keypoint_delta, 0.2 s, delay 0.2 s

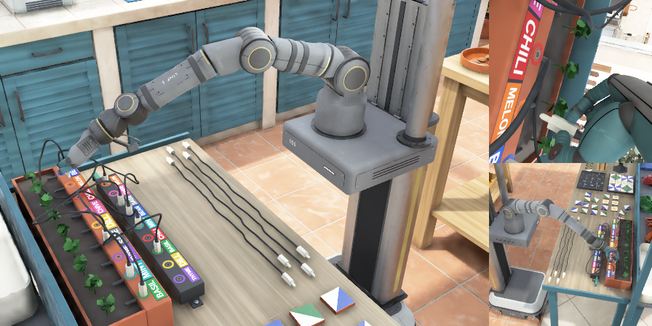R -425 714 1080, -73 63 27, -35 0 -94, 4, tips 15 25 91, 16 46 91, 5 38 52. Base. Camera 841, 0 54 84, 100 0 0

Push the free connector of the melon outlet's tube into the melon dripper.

R500510499499500498502500506t499506496i502492496m500500500 B500500500
